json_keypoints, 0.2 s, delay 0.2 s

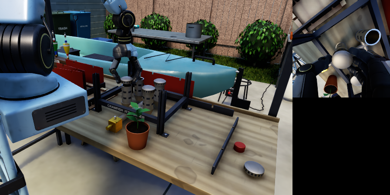R 539 150 185, 2 -1 -100, 93 -36 3, 58, tips 0 -39 176, 30 31 177, 0 43 179, -30 32 177. Base. Camera -96 -614 544, 65 63 -42, 71 -71 3
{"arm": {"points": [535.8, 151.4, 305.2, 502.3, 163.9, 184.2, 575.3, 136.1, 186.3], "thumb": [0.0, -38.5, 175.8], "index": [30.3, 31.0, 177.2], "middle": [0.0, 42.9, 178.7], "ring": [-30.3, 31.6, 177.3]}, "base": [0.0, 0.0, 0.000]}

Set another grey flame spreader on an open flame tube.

{"arm": {"points": [536.5, 151.3, 289.4, 502.9, 163.7, 168.6, 575.2, 136.3, 170.4], "thumb": [0.0, -39.6, 175.8], "index": [30.3, 32.1, 177.3], "middle": [0.0, 44.0, 178.7], "ring": [-30.3, 32.7, 177.4]}}
